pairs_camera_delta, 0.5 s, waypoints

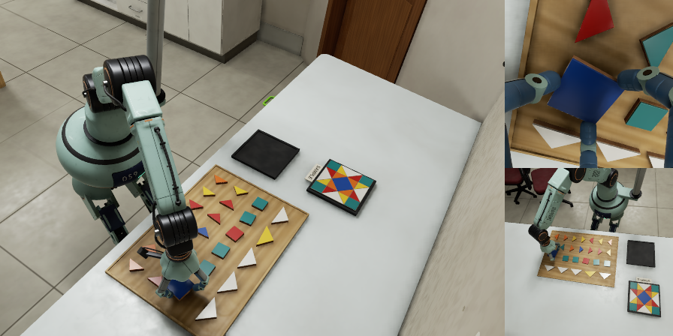R -182 298 1081, -8 69 72, 65 -51 57, 60, tips 0 -38 143, 33 19 143, -33 19 142. Base. Camera 1036, 8 -69 -72

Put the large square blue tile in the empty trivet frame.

position x=+48 y=-82 z=+68 rotation rx=-0.9 ry=+5.4 rz=+5.5 grip=-15 thumb thumb_x=+0 thumb_y=+8 thumb_z=-2 index index_x=-12 index_y=-6 index_z=-3 middle middle_x=+13 middle_y=-5 middle_z=-3 | base forward=+0 left=+0 turn_left=+0.0
